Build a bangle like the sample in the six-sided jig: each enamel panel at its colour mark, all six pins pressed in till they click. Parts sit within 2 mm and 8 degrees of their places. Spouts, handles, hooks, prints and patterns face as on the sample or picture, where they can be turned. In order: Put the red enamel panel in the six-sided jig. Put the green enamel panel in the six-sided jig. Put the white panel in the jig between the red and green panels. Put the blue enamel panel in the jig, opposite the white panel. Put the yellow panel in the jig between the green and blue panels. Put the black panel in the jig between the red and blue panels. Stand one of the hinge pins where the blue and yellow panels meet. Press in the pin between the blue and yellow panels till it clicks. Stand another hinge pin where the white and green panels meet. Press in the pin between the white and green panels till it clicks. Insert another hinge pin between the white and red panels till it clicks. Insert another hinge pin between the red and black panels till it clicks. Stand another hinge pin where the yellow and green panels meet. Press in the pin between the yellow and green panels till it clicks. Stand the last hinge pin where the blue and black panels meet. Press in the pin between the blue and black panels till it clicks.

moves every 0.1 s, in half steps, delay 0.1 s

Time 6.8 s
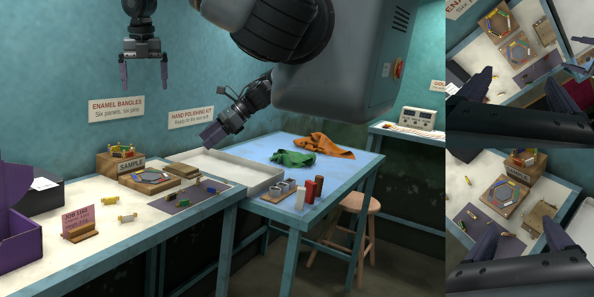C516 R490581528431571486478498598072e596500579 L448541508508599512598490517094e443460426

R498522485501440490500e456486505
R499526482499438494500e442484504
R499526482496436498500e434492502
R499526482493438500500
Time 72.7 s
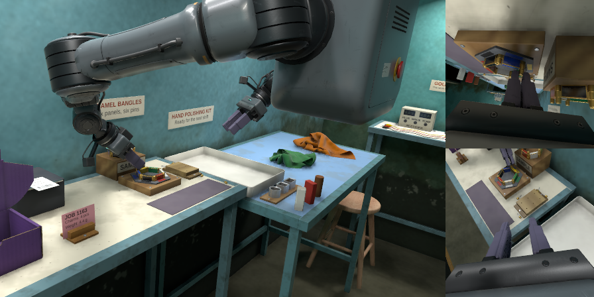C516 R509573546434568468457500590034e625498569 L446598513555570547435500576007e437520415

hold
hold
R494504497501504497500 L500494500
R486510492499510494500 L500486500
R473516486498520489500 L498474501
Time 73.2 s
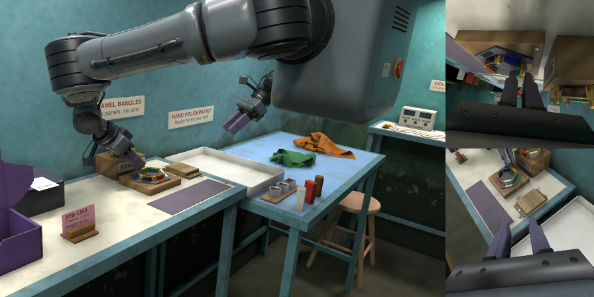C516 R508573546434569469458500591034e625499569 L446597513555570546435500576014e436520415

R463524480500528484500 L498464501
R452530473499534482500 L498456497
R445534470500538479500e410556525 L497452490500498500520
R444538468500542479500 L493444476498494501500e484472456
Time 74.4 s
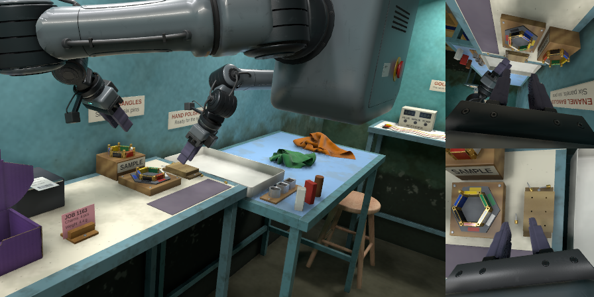C516 R476597528456588518542502591034e560531567 L438562488538572558417500556034e432507376

R491514496502510499500e467492487 L474444420502474499500
R496506498 L472446417502474499500
L471450415502474499500
L470452413502472499500
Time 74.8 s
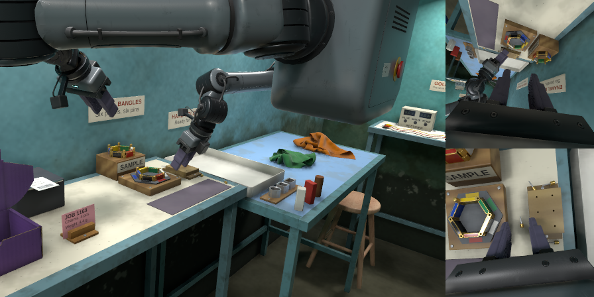C516 R473600526459588524550500586034e552530564 L432549471526572565408499538034e439502355

L472456412503472498500
L473466418503474498500
L476476428503478498500
L481490444504484500500
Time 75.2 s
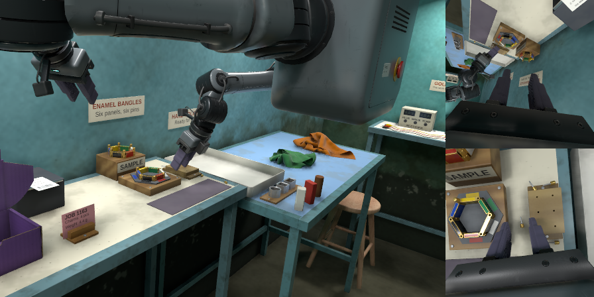C516 R473600526459588523550500587034e552530564 L425540451512570570402499518034e452496336

L486502460503488501500
L492510479502492499500
L498512492
L499508498
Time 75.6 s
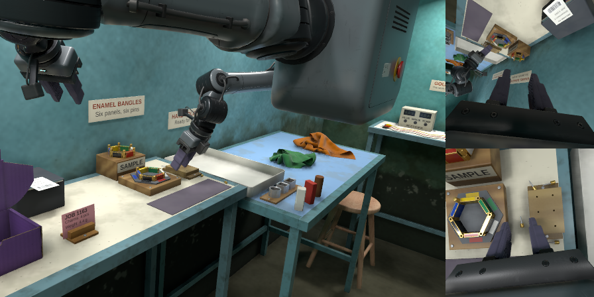C516 R473600526459588523550500587034e552530564 L422539442505568573400500508034e460493328

hold
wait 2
R500500500500500500476
hold
hold
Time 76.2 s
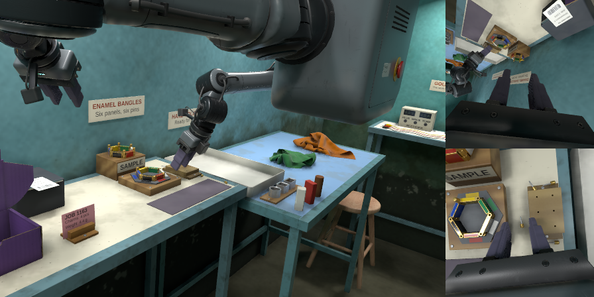C516 R473600526459588523550500586034e552530564 L422540442505568573400500508034e460493328

hold
hold
hold
R500504500
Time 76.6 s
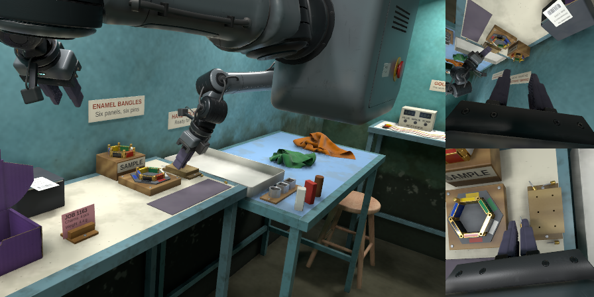C516 R473600526459588523550500587009e552530564 L422540442505568573400500508034e460493328

R499510503
R496520505502498499500
R494530506
R495532503500498500500
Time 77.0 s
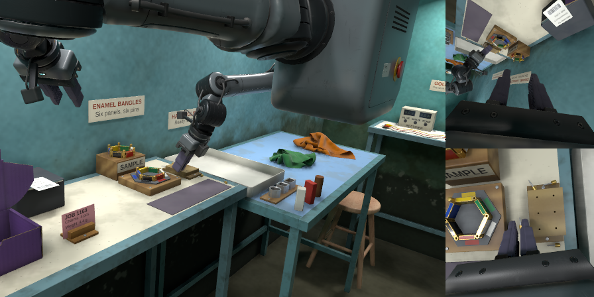C516 R472603527459588524549499587009e552531564 L422540442505568573400500508034e460493328

R498528504
R499520503500498500500
R498510501
R499504498500500500490
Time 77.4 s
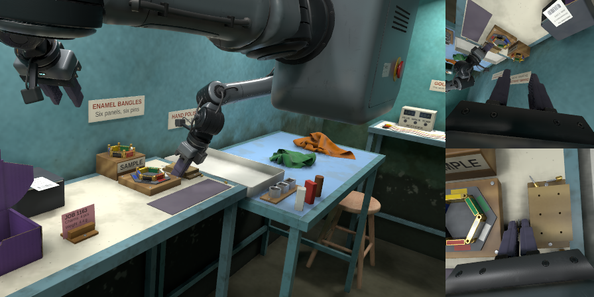C516 R472609528459588523548499587009e554533564 L422540442505568573400500508034e460493328

hold
hold
hold
hold
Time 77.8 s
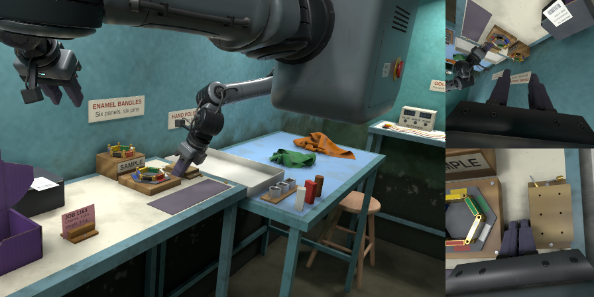C516 R471609527459588523549499587007e553533563 L422540442505568573400500508034e460493328

hold
R500498500498500501500
R500494500
R500484500492504502500
R496476498482512506500
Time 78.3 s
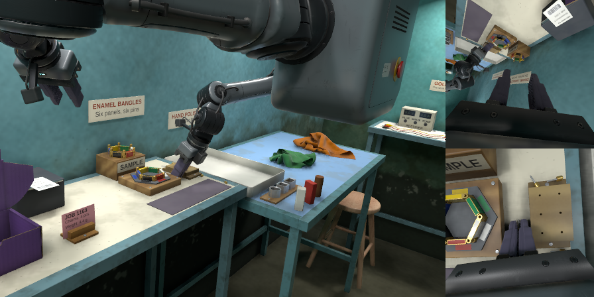C516 R471608527459588522549501587007e554533564 L422540442505568573400500508034e460493328

R494474497475520508500
R491474493465524511500
R491474493456530512500
R490474494449534511500
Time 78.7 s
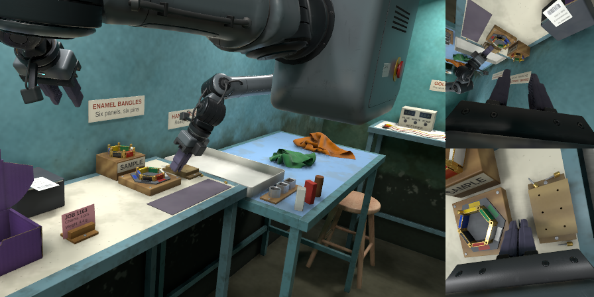C516 R470602526455589509561524575007e559532566 L422540442505568573400500508034e460493328

R488474491445536509500
R488476491443534506500
R488482491444534503500
R489484493446532499500
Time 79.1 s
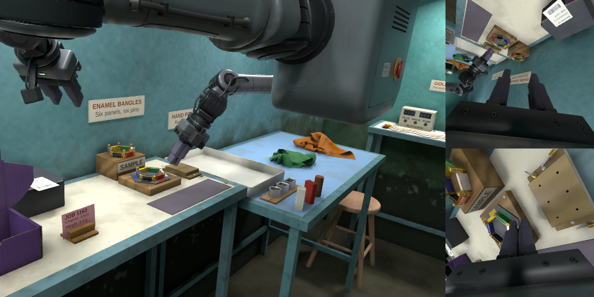C516 R467597524449585485576552540007e568534568 L422540442505568573400500508034e460493328

R489486493447530496500
R488488491445530493500
R489492493442530488500
R488494491441528486500
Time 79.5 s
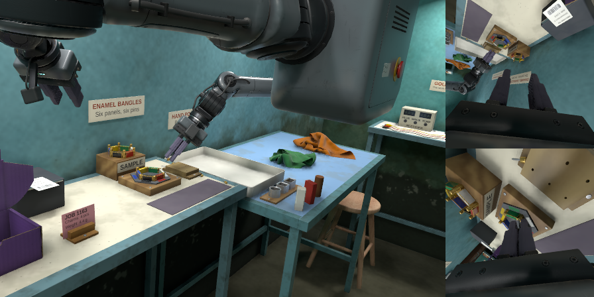C516 R465594523447576463583556497007e573536567 L422540442505568573400500508034e460493328

R488496491442526483500
R488498491442524481500
R489500493443522478500
R489502493444518475500
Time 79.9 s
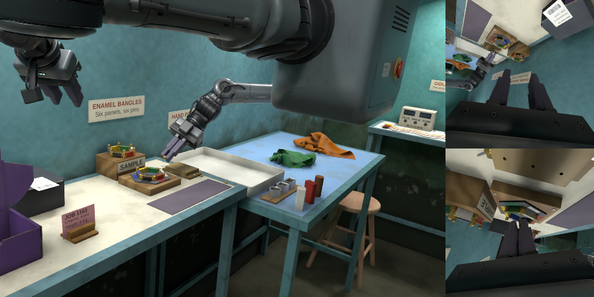C516 R462593521447562442585534459007e573541565 L422540442505568573400500508034e460493328

R490506492452514477500
R491508493464510482500
R495508496477506488500
R499506498489504493500
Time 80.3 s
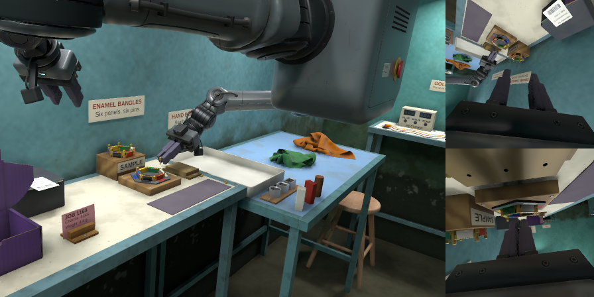C516 R460595519449549429583504444007e569545561 L422540442505568573400500508034e460493328

R499506498495502496500
hold
hold
R501498502500500500500
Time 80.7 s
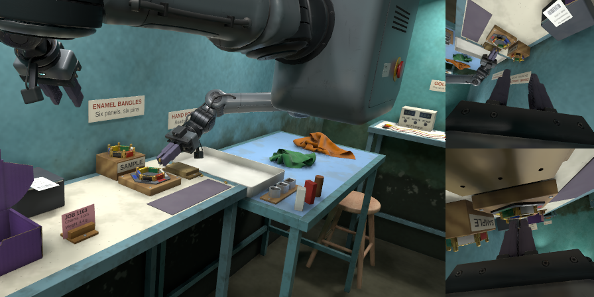C516 R460596519450547428582500443007e567546560 L422540442505568573400500508034e460493328

hold
R500502500
R498506501
R498510501
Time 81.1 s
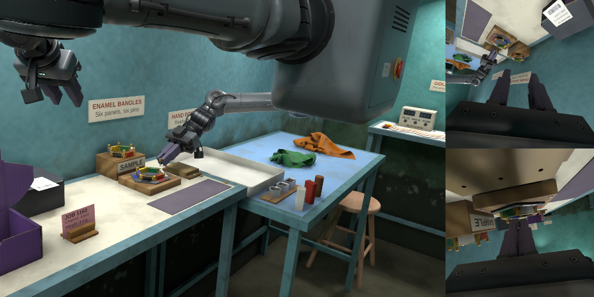C516 R460596519450547428582500443007e568546560 L422540442505568573400500508034e460493328

R500510500
R500510500
R501510502
R500508500
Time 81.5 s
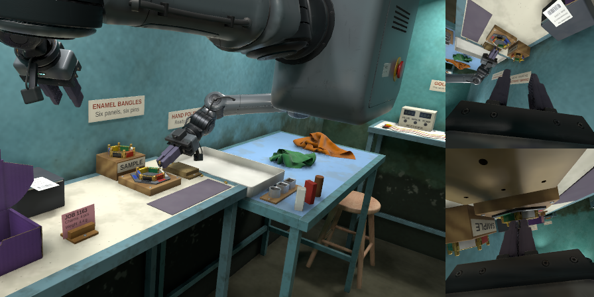C516 R460598519450547428582500443007e567546559 L422540442505568573400500508034e460493328

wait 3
R502502499500500500510
R502502499500500500507
hold
hold
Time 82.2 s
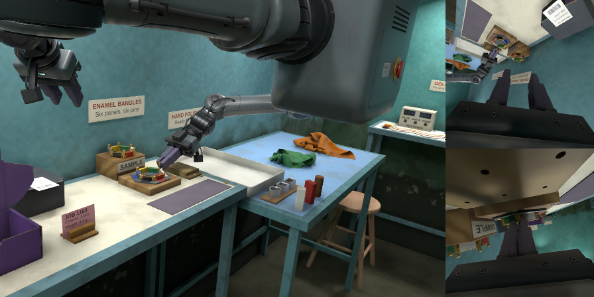C516 R460599519449547428582500443007e567547559 L422540442505568573400500508034e460493328

hold
hold
R497494499
R495486496
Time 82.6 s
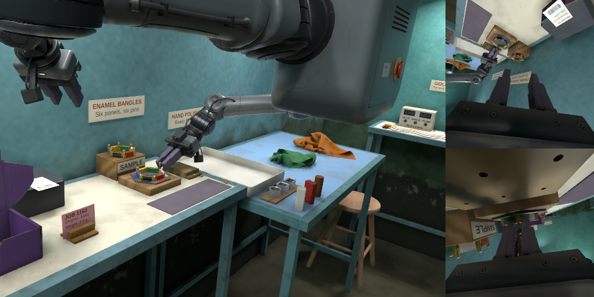C516 R460599519450547428582500443014e567547559 L422540442505568573400500508034e460493328

R493480492
R492478491
R493482492
hold
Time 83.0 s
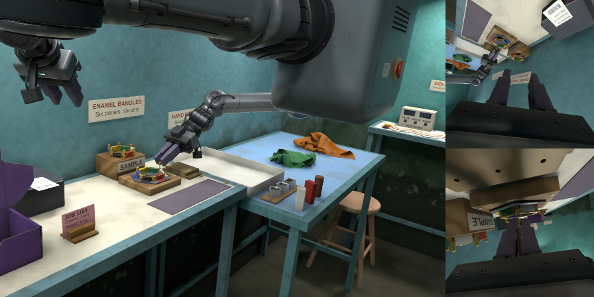C516 R459595518450547428582500443014e567546559 L422540442505568573400500508034e460493328

hold
R500500500500500500486
hold
hold
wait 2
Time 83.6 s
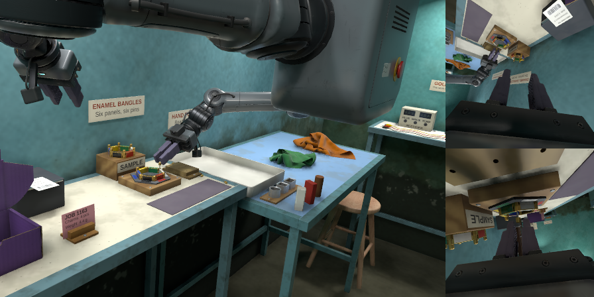C516 R459594517450547428582500443014e566546559 L422540442505568573400500508034e460493328

hold
hold
R502504499
R502510499
R502516499
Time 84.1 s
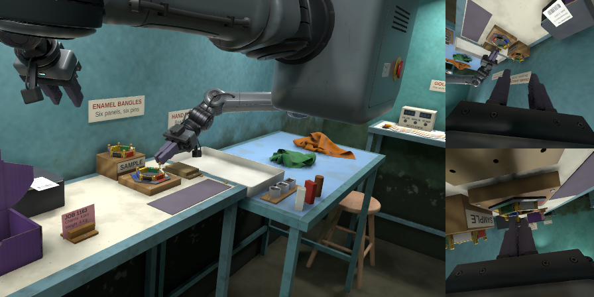C516 R459594517449547428582500443006e567546559 L422540442505568573400500508034e460493328

R504520500
R504520500
R503518498
R503514498
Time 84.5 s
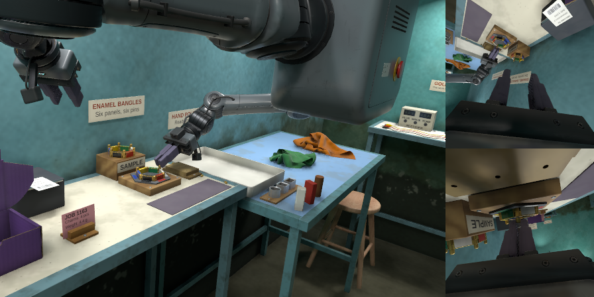C516 R459597517449546427582500443006e566547559 L422540442505568573400500508034e460493328

hold
hold
R503508501
R501502502502500496510
R501500502501500497507
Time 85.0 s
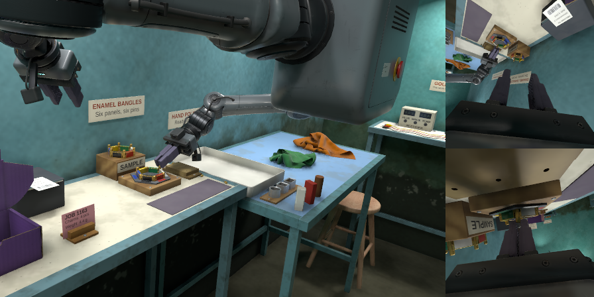C516 R459597517449546427582500443006e566547559 L422540442505568573400500508034e460493328

L501500502
hold
hold
hold
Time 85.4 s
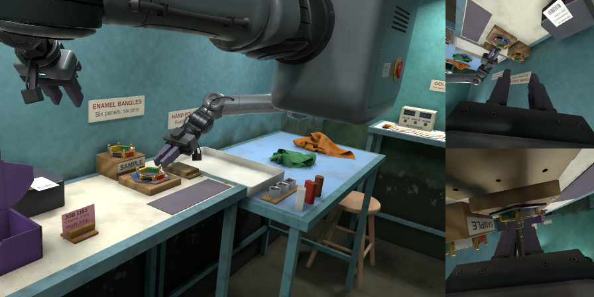C516 R459597517450547427582499443016e566547559 L422540442505568573400500508034e460493328

hold
R500494500
R498490501502502499521
R498486508503508494500
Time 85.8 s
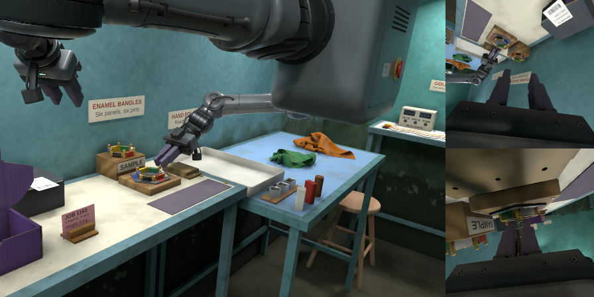C516 R459596517450547427582499443013e566546559 L422540442505568573400500508034e460493328

R500484516506514487500
R501488525508522482500
R499492531509530476500
R500498535512536472500e514488512
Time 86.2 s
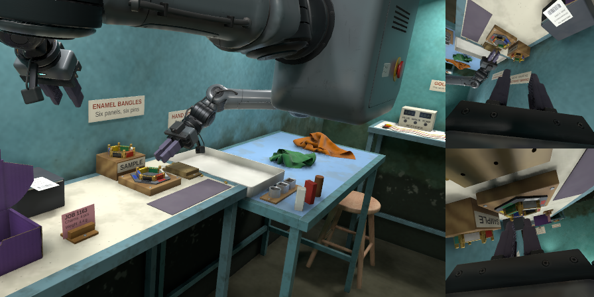C516 R459593521447554435575495434024e569545560 L422540442505568573400500508034e460493328

R498500540513542471500
R499502542514544473500
R498506540514546476500
R496508541513548479500
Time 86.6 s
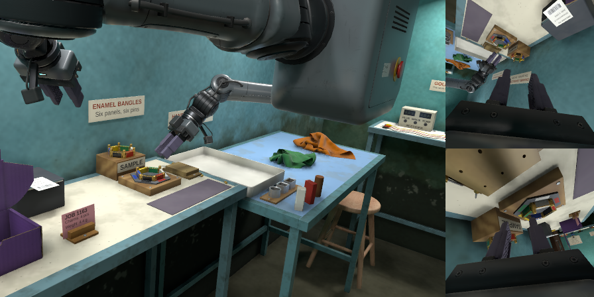C516 R459593529444571458550489414034e571543562 L422540442505568573400500508034e460493328

R498508540513548479500
R500510539512546481500
R499510538512544486500
R499514531512538488500
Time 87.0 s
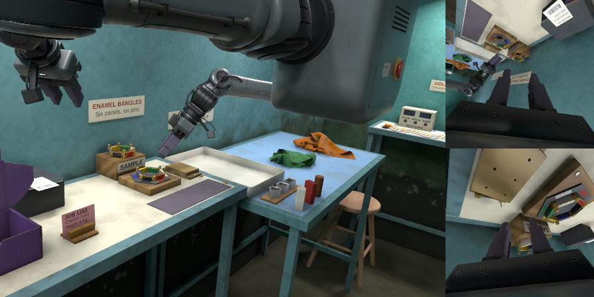C516 R458595538446583486514493401034e569543562 L422540442505568573400500508034e460493328

R498512524509530492500
R500510516507520496500
R502506511503510498500
R500504504502504499500
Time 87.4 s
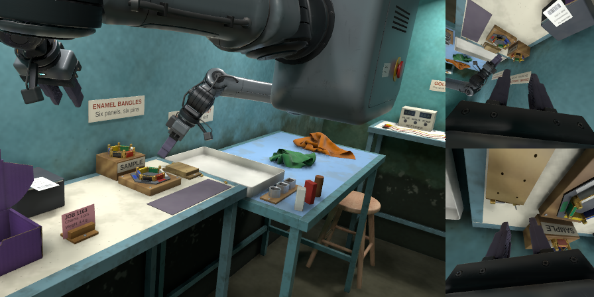C516 R458598544450586504491499400034e565544561 L422540442505568573400500508034e460493328

hold
R499500498
hold
R500500500500500500477
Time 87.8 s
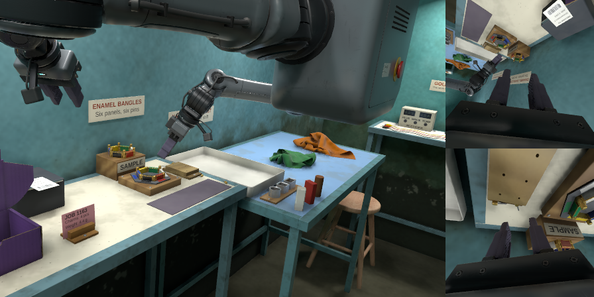C516 R458598545450587506489500401034e565544560 L422540442505568573400500508034e460493328

R497506499
R496514500
R493526500
R493532500
R495530499
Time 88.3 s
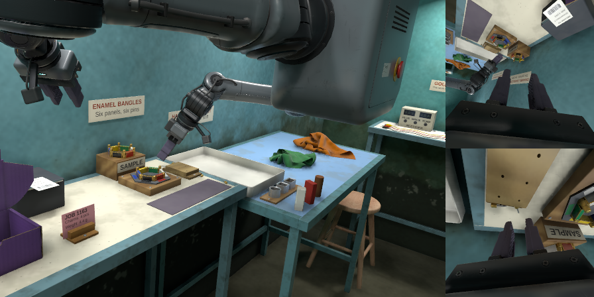C516 R457601545450587506489500401015e565545559 L422540442505568573400500508034e460493328

R498524501
R498516501
R498508501500500500488
hold
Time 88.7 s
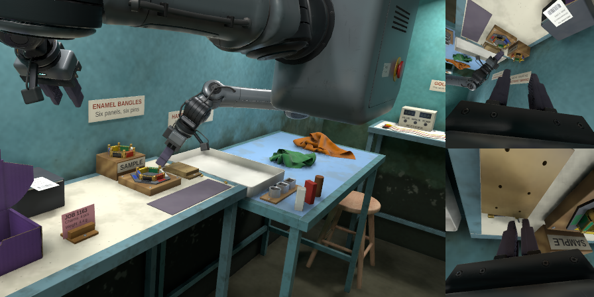C516 R456607545450587506489500401011e565547558 L422540442505568573400500508034e460493328

R500500500
hold
hold
hold
